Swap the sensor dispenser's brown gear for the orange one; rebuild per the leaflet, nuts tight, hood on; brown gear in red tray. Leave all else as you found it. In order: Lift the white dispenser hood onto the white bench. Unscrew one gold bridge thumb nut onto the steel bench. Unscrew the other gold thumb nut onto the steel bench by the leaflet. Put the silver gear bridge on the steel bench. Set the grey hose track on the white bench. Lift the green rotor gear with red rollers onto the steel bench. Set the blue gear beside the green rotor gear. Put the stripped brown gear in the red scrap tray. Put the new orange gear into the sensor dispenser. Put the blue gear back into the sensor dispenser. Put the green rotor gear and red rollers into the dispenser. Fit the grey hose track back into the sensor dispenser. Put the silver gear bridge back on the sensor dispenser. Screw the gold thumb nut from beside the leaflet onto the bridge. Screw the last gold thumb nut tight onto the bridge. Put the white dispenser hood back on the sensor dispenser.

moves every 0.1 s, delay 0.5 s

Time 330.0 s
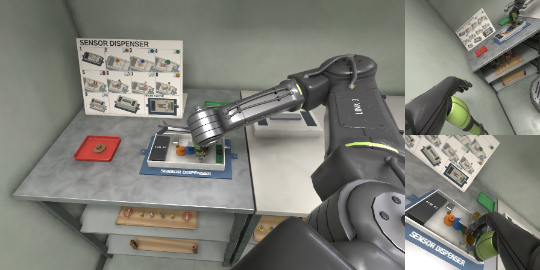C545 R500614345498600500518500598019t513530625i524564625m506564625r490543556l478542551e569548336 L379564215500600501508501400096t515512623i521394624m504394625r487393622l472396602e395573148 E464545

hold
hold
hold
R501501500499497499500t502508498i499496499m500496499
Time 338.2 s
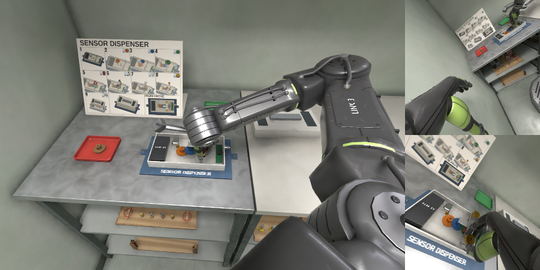C546 R500614345498600500516501599019t514530624i524563625m506564625r490543556l478542551e570548336 L379564215500600501508501400096t515512623i521394624m504394625r487393622l472396602e395573148 E464545

R501500500499506499500
hold
hold
R501500500499497500500t503507499i499497499m500496499
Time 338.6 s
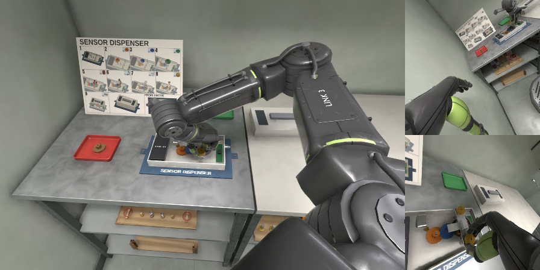C546 R500613345499600501580500560019t514530624i524564625m506564625r490543556l478542551e552544340 L379563215500600501508501400096t515512623i521394624m504394625r487393622l472396602e395572148 E464545

R501500500499491500500t501502500i500499500m500499500
R501500500500475500500t500499500i500501500m500501500e512494498
R501500500501458500500t499497500i500503500m500503500
R501499500501450500500i500503500m500503500
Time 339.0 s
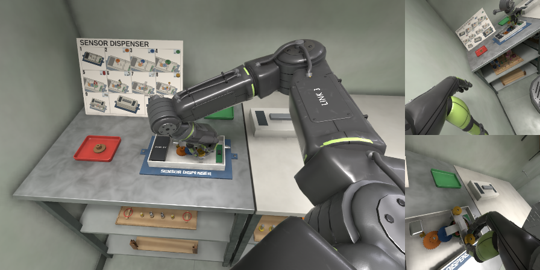C546 R500614345500600500585500553019t514530624i524564625m506564625r490543556l478542551e549543340 L379564215500600501508501400096t515512623i521394624m504394625r487393622l472396602e395573148 E464545

R502499500500449500500e541496489
R502499500500450500500
R501499500501449500500t500499500i500502500
R501500501501449500500i500501500e554506476
